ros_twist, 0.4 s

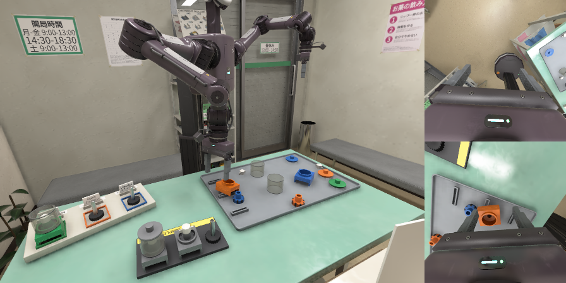R 221 -462 91, -3 -12 -99, -94 35 -1, 78. L 483 284 376, 0 0 -100, 0 -100 0, 110. Base. Camera 465 -1060 452, -37 86 -35, 93 38 -5

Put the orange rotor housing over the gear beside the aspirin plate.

right_twist: {linear: {x: 0.075, y: 0.065, z: -0.028}, angular: {x: -0.17, y: 0.05, z: 0.03}}
right_gripper: {position: 0.078}
left_twist: {linear: {x: 0.001, y: 0.000, z: 0.000}, angular: {x: 0.00, y: 0.00, z: 0.00}}
left_gripper: {position: 0.110}
cmd_vel: {linear: {x: 0.000, y: 0.000}, angular: {z: 0.000}}
